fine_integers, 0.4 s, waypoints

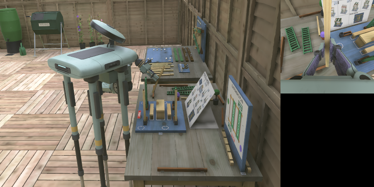R 557 -42 189, 28 -74 -61, -94 -35 -1, 14. Base. Camera -1053 -1433 962, 66 64 -39, 69 -72 -4
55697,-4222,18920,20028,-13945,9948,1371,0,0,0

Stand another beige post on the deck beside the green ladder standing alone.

51130,-5282,20053,15195,-16169,8850,0,-15,-11,0
